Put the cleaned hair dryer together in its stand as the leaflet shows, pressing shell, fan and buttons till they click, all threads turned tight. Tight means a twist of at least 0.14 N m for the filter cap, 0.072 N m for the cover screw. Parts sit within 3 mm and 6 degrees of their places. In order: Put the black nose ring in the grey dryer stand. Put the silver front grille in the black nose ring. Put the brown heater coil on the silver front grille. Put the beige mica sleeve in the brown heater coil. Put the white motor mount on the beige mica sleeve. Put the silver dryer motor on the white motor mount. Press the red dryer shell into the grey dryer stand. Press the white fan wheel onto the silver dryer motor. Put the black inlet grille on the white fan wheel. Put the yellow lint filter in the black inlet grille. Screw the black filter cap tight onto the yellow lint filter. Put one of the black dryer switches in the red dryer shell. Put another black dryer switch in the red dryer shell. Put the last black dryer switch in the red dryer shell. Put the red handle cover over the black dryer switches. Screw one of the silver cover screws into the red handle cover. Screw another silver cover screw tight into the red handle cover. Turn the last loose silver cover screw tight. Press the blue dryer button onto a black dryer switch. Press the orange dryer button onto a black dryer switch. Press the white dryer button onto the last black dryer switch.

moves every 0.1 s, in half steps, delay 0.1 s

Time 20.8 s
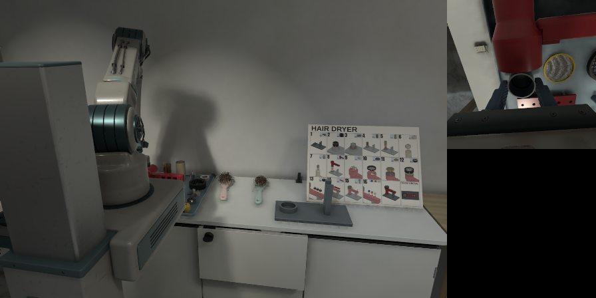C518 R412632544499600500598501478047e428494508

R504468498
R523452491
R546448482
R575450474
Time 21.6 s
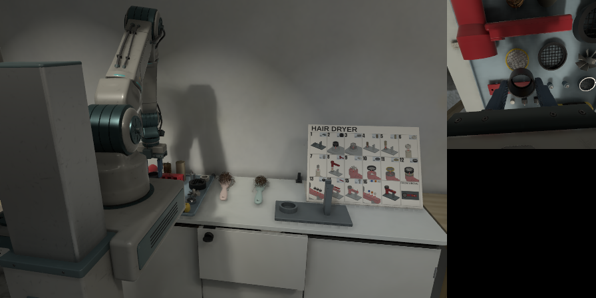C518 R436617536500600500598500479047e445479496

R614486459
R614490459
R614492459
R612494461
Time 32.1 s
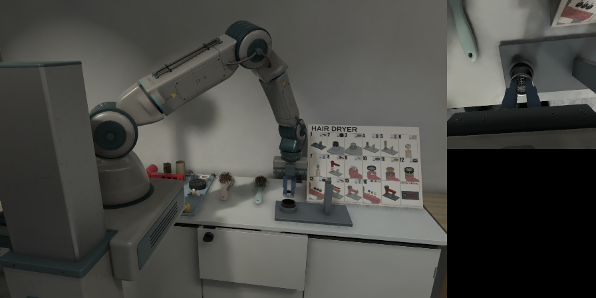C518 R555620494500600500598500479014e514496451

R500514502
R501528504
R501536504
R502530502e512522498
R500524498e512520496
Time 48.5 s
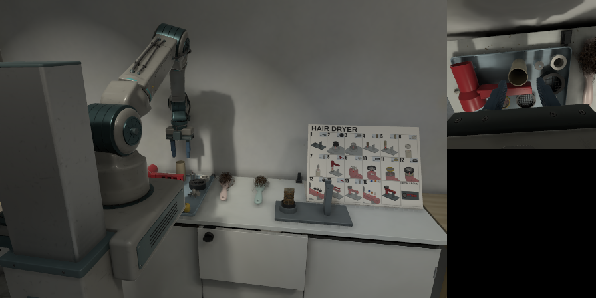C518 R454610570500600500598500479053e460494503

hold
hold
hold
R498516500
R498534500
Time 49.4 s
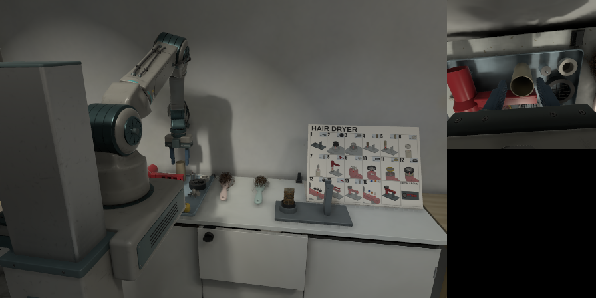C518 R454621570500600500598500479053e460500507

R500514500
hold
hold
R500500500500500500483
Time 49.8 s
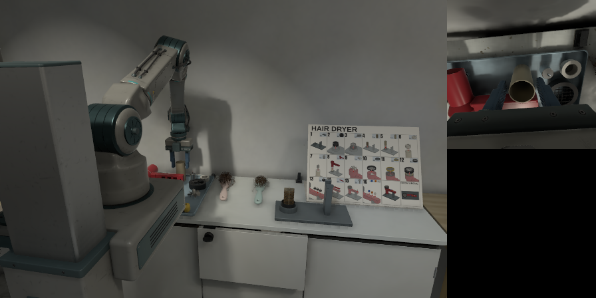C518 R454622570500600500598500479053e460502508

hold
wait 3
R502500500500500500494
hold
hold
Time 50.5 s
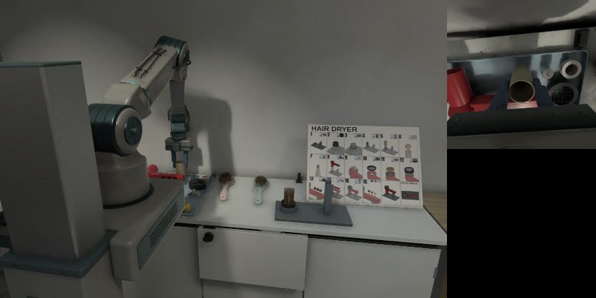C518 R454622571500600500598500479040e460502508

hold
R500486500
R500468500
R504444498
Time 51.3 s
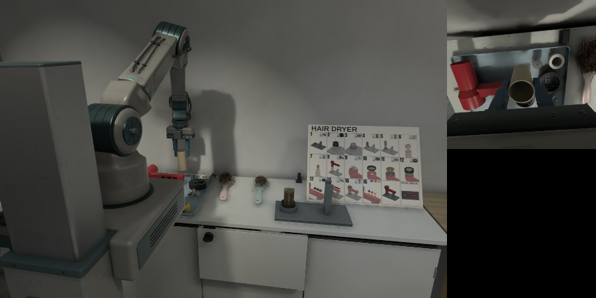C518 R459605566500600500598500479040e463488499

R581446437
R586460435
R590468432500500498500e545464440
R592474430
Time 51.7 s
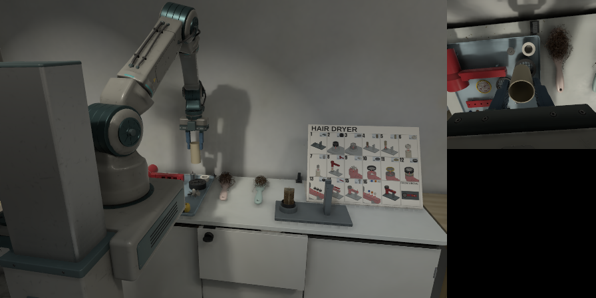C518 R477595553500600501598500479040e471478487

R592478430
R592482432
R592488432
R594490430
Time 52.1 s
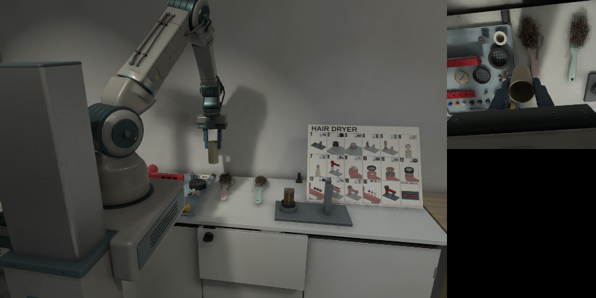C518 R495592539500600501598500479040e479474475

R594490430
R596492429
R596496429
R596498429
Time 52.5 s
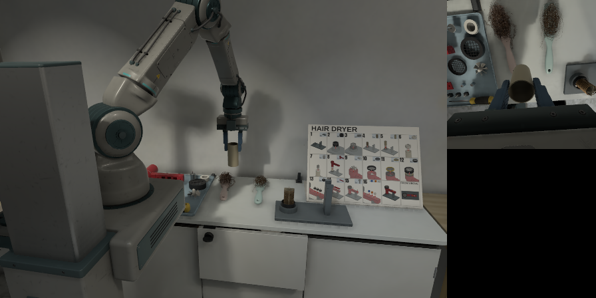C518 R514590525500600501598500479040e486472465

R594500430
R594502430e542510452
R594504430
R594504430
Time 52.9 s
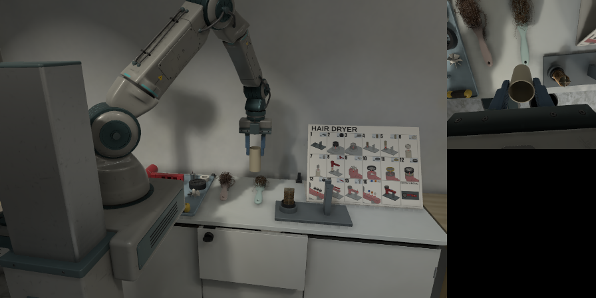C518 R533590511500600501598500479040e495474456

R590506430
R583508437
R574510444
R555510459
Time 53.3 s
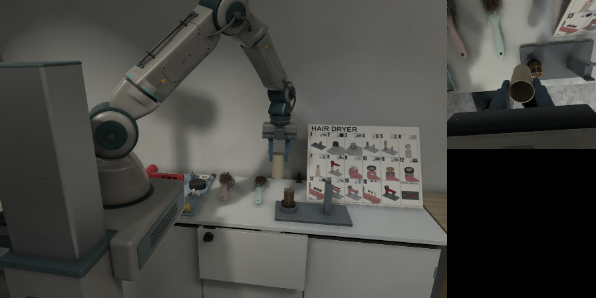C518 R550592498499600501598501479040e502478448

R539508471
R520506485
hold
hold
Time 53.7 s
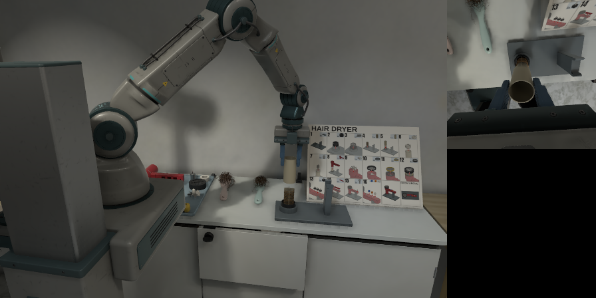C518 R556594493500600500598500479040e504480446

R498498502
R500498500
hold
R500502500
R498516502
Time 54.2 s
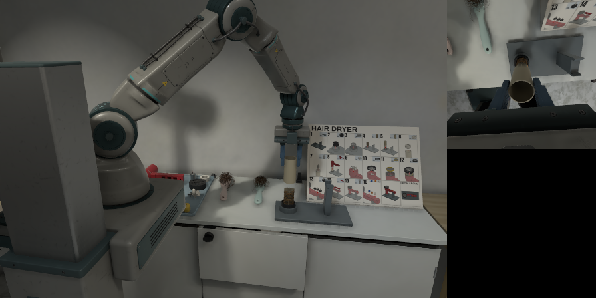C518 R556593494500600500598500479040e504480447

R498530502
R500534502
R500532500
R500530500
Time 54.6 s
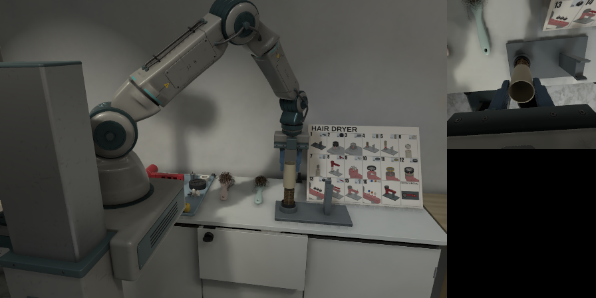C518 R555599494500600500598500479040e506483448

R498534500
R500540500
R500546500
R500546500
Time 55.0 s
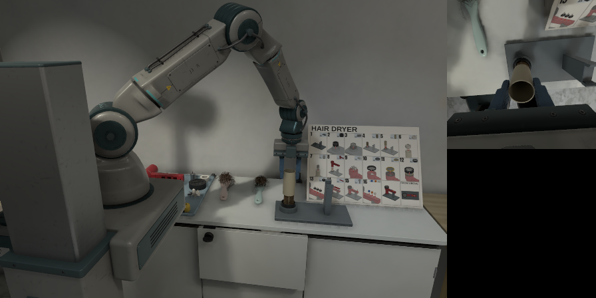C518 R555607494500600500598500479040e509487450

R500540500
R500530500e512520502
R500524500e510516501
R500522500e508514503
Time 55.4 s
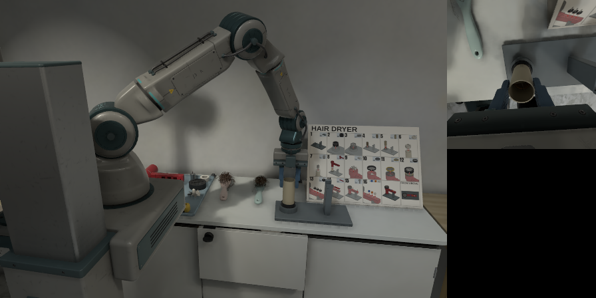C518 R555614494500600500598500479040e512492451

R500520500e507514505
R500514500e504508503
Re502504502
hold
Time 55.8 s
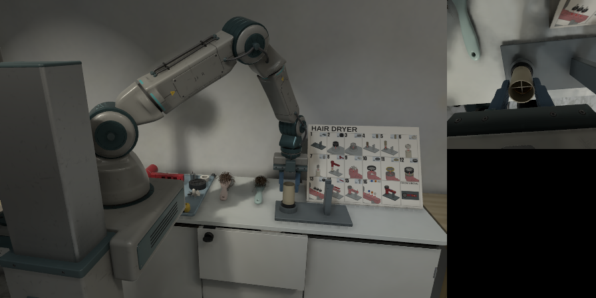C518 R555617494500600500598500479040e513494452

hold
R498502500500500500512
hold
hold
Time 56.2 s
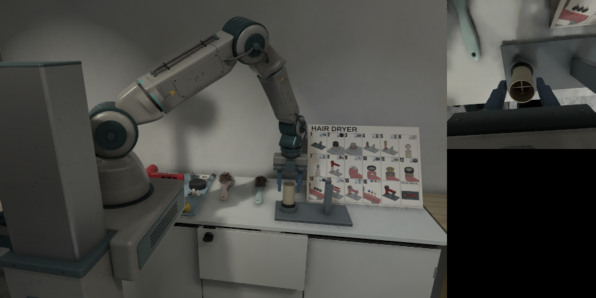C518 R555617494500600500598500479052e513494452

hold
R500492500
R500478500
R500458500
R498436500
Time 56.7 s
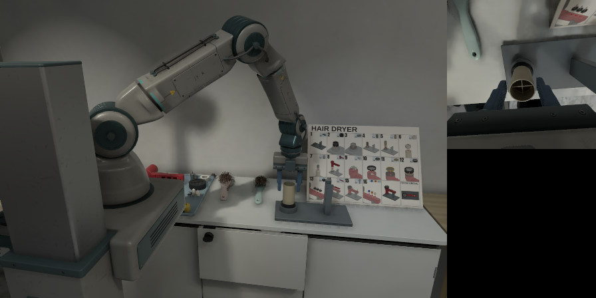C518 R555615494500600500598500479052e511491451

R482436516
R453456544
R427482572
R416500581
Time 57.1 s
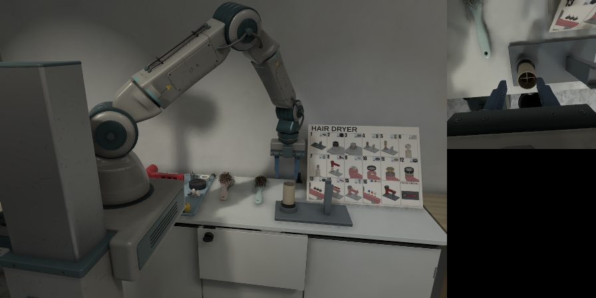C518 R549604499500600501598500479052e505484454

R416510581500500500497
R417518579
R417520579e475510558
R417522577
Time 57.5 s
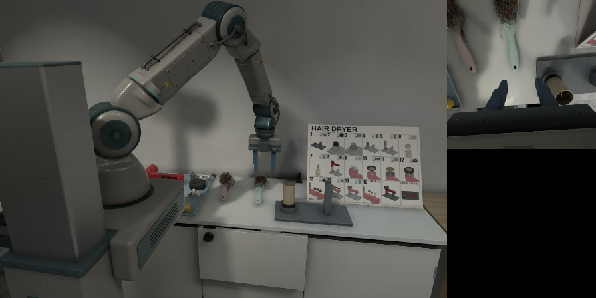C518 R533607516500600500598500479049e498484466

R417522577
R419522579
R417524579
R417526579
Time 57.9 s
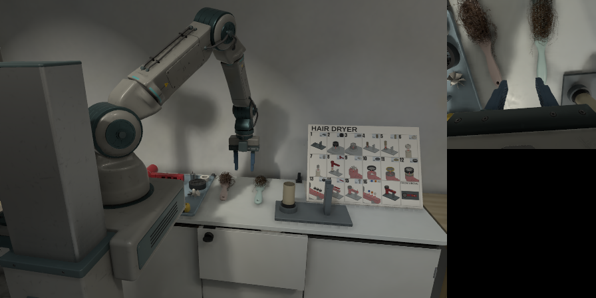C518 R516611532500600500598500479049e491487479

R417526577
R419526579
R419528577
R419528577
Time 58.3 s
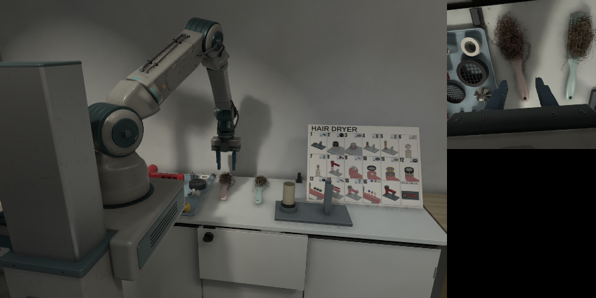C518 R499617548500600500598500479049e483493492

R423528572
R432526565500500502500
R446522553
R461516539
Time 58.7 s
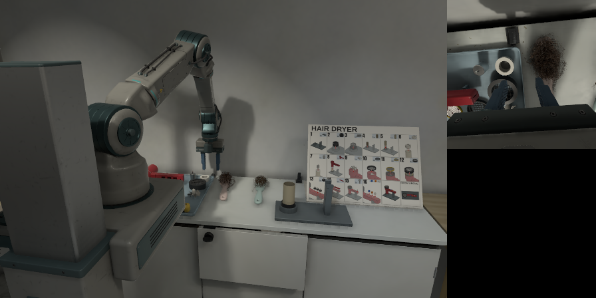C518 R485622562500600500598500479049e475501501

R475512523
R489506509
hold
hold
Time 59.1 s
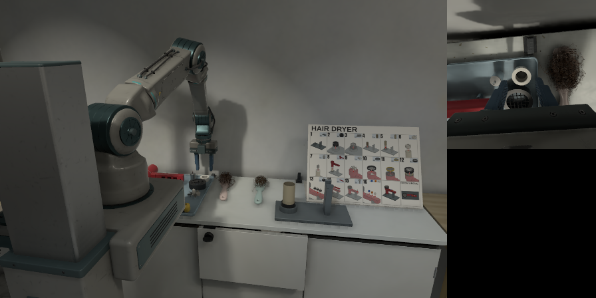C518 R480624566500600500598500479049e473503504

hold
R498514500
R498528500
R498540498e505528509
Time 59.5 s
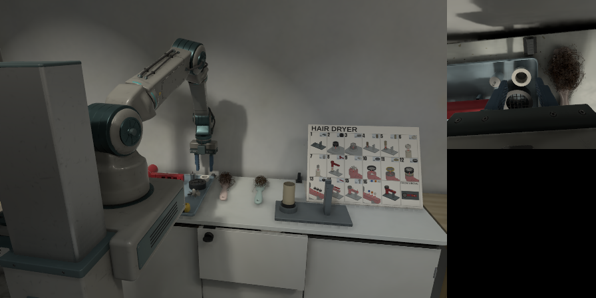C518 R480627566500600500598500479049e473505504

R498538498500498498500e505528509
R500530498e503522508
R500522500500500500500
R500512500
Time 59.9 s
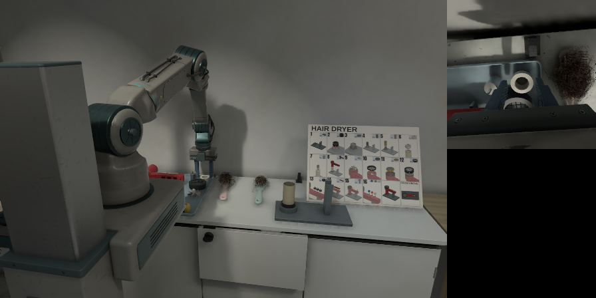C518 R480633566500600500598500480049e473510506

R500506500
hold
R500500500500500500487
hold
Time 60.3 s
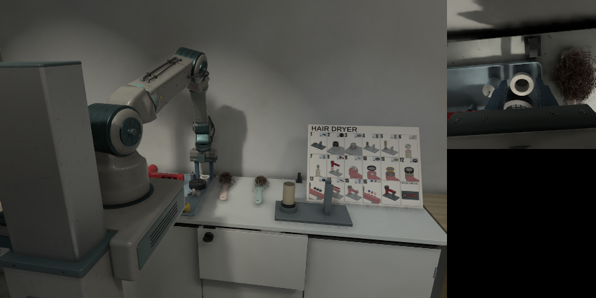C518 R480634566500600500598500479040e474510506

hold
hold
R500500500500500500494
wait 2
R500486500
R502470498
R511450491
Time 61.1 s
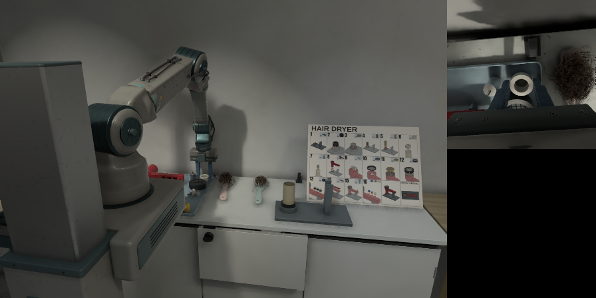C518 R480631566500600500598500479040e474508505

R523440477
R541436458
R559438444
R570444433
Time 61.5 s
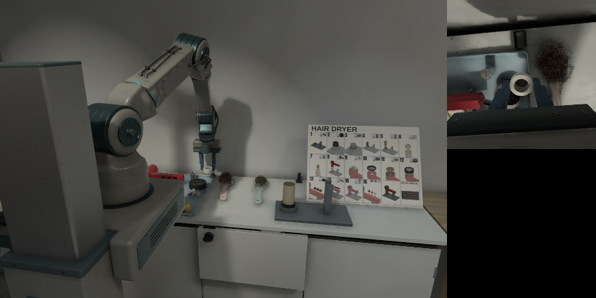C518 R487619559500600500598500479040e477497497

R575452428
R577460426
R579464425
R581468425
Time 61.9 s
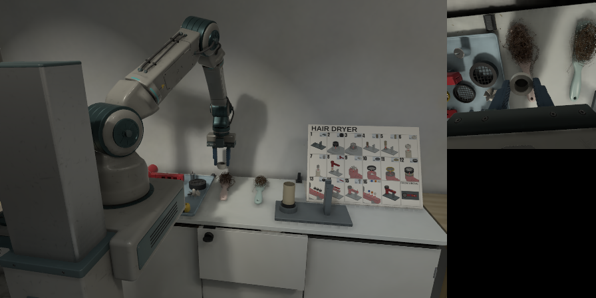C518 R503610544500600500598500479040e485488485

R581472423
R579476423
R579476423
R581478423
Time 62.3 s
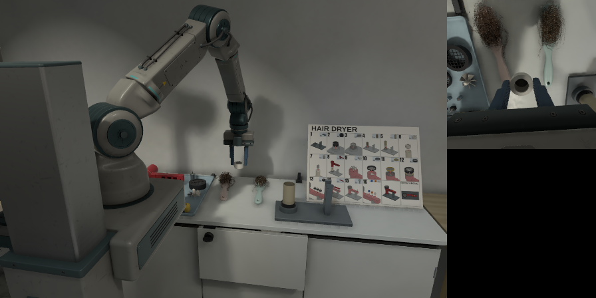C518 R519605528500600500598500479040e492483473

R583480423500500498500
R585484421e535494439
R583486421
R583488421
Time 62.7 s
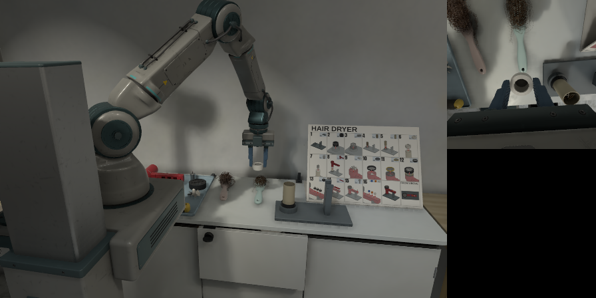C518 R536601512500600500598500479040e499481461

R581492425
R574496430
R565500439
R548504453
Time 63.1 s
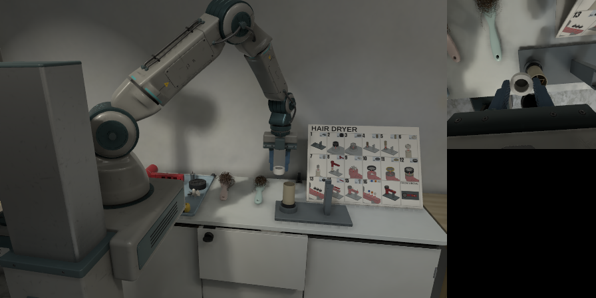C518 R551600498500600500598500479040e505482451

R534506467
R516504484
hold
hold
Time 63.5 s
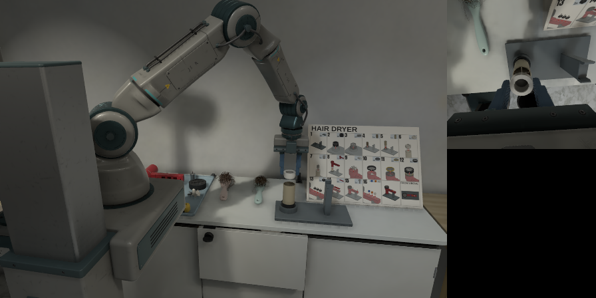C518 R555601494500600500598500479040e507484449

R500514502
R502528500
R502534500
R500528500
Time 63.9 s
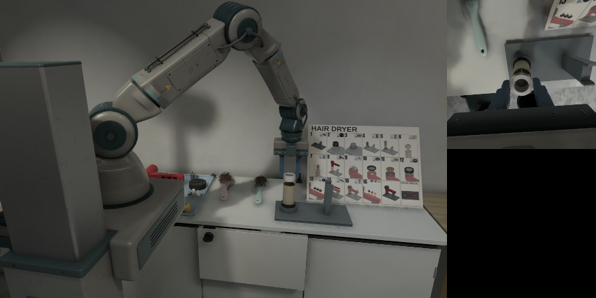C518 R556606494500600500598500479040e508486450

R498524500
R500518500
R502512500
hold
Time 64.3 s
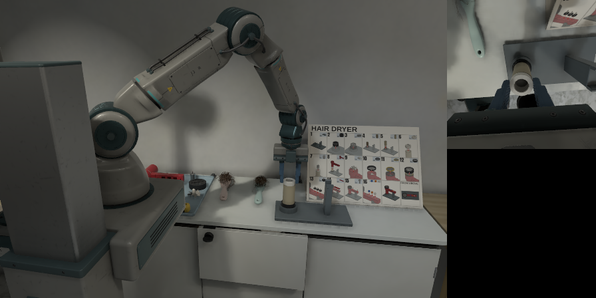C518 R556609494500600500598500479040e510489451

hold
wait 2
R500502500500500500512
hold
hold
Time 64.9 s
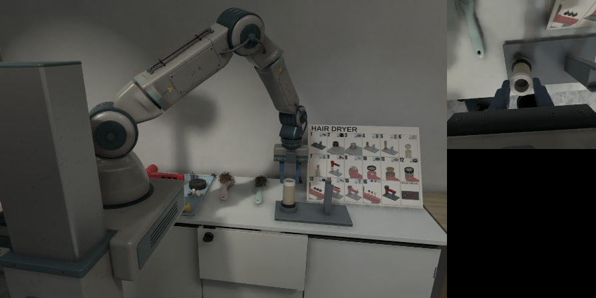C518 R556610494500600500598500479052e510489451

hold
R498492500
R498478500
R485468512
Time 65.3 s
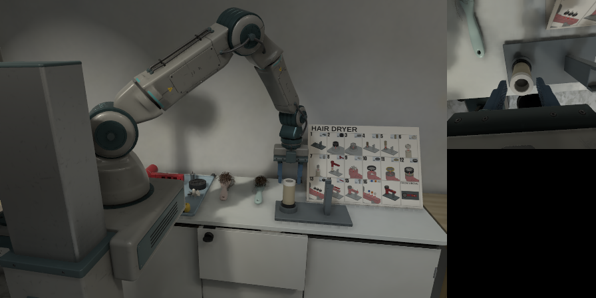C518 R555608494500600500598500479052e509488450

R466470531
R440480552
R420492567e469482538
R411500574
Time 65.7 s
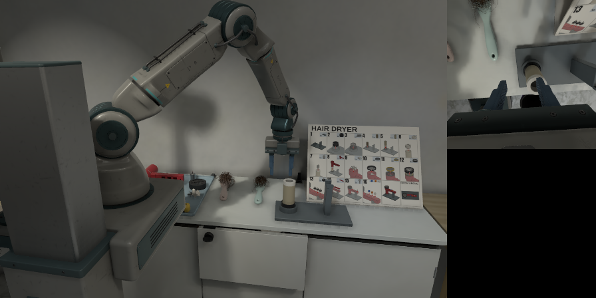C518 R545604503500600500598500479052e503483455

R409508576
R409510578500500500484
R409514576
R409516574
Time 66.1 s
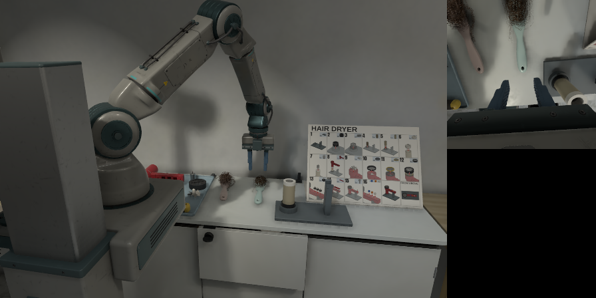C518 R527606518501600500598499479036e496482467

R409518574500500502500
R409518574
R411518574
R411518576
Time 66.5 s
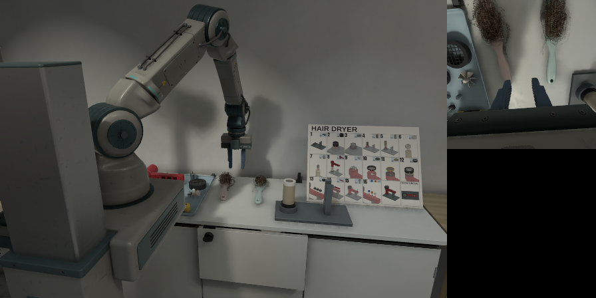C518 R508609533500600500598500479036e488484479

R411520576
R409522576
R409522574e459528556
R411522574
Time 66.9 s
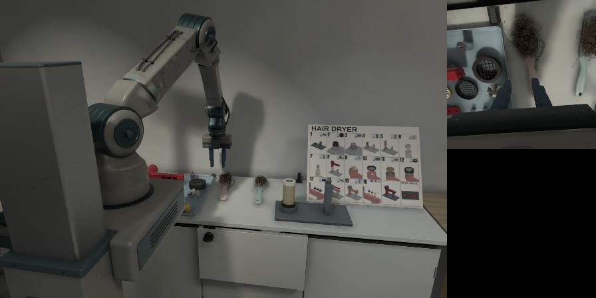C518 R490614549500600500598500479036e478489491

R413522574
R416524571
R424522564
R438520550
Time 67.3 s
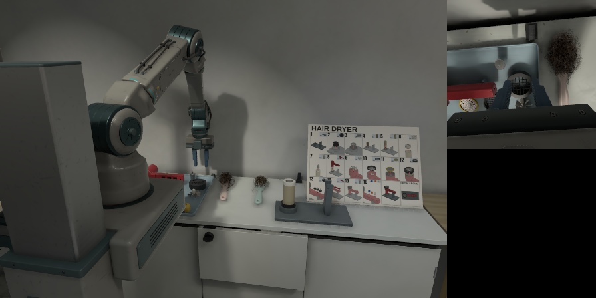C518 R473618563500600500598500479036e469496502

R454516538
R473510524
R489504511
R498500502
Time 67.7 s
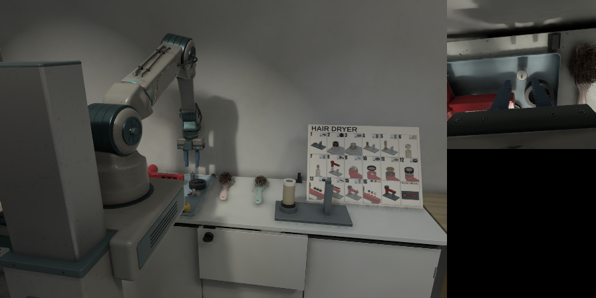C518 R467621569500600500598500479036e465500505

hold
hold
R502516500
R504534501
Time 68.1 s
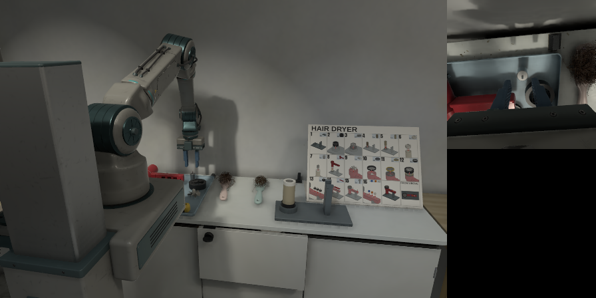C518 R467621569500600500598500479036e465501506

R502546500
R500544500500500502500
R500534500
R500526500
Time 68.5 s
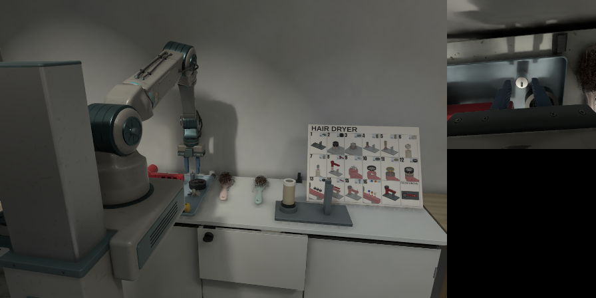C518 R467630568499600500598501479036e466507508

R500514500
hold
R500502500
R498500500500500500483
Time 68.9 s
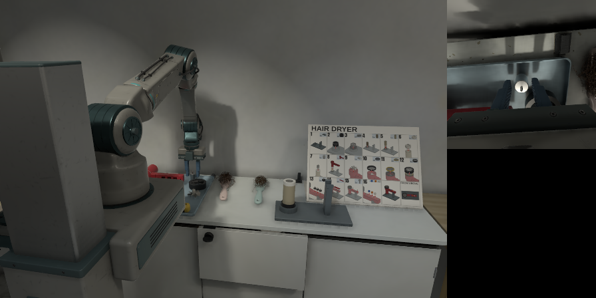C518 R467632569499600500598501479036e466508509

R500500500
hold
hold
R500500500500500500494
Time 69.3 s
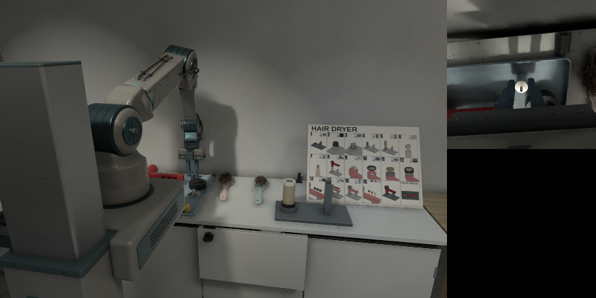C518 R467632569499600500598501479023e466508509

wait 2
R500486500
R502470498
R516456486
R535452471
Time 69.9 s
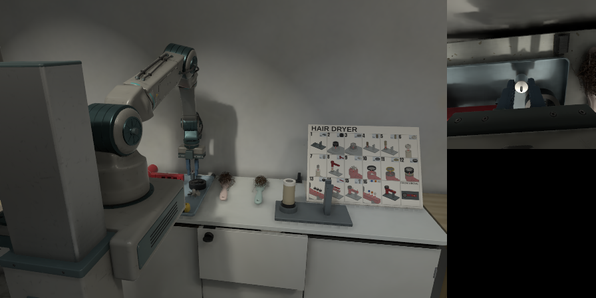C518 R467629568500600500598500479023e466504507

R557450454
R569452441
R578456434
R580460431e549456441
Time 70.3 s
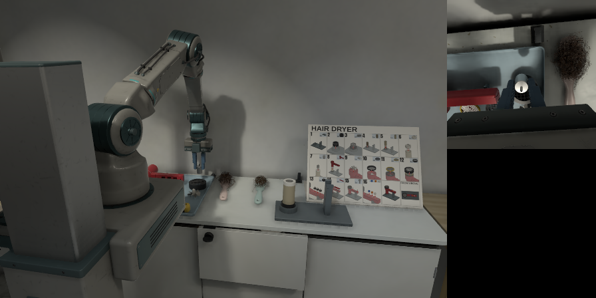C518 R479619559499600500598501479023e474494498

R582462431e547460442
R582464431e543462440
R582466431500500498500e539466443
R582468431
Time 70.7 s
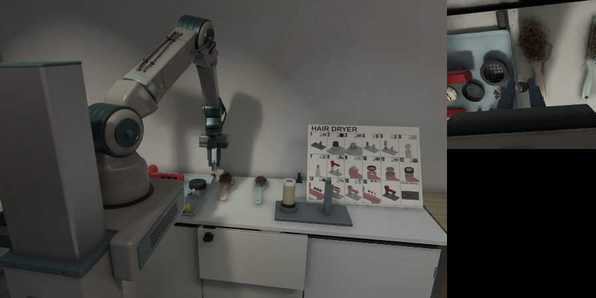C518 R495611545499600500598501479023e483486486

R582468431
R582470431
R582472429
R586472429
